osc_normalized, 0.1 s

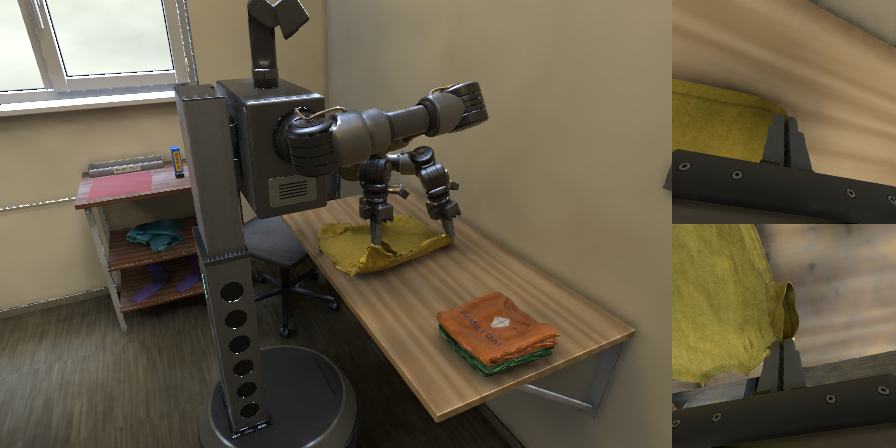R 302 -126 123, 0 -7 -100, 4 -100 7, 3. L 610 -83 53, 31 -18 -93, 4 -98 20, 3. Base. Camera -239 -1057 723, 36 81 -45, 91 -41 -1

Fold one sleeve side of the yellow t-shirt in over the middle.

[-0.004, 0.081, 0.016, -0.017, -0.005, 0.001, 0.93, -0.005, 0.027, 0.003, -0.031, -0.005, 0.000, 1.00, 0.000, 0.000, 0.000]
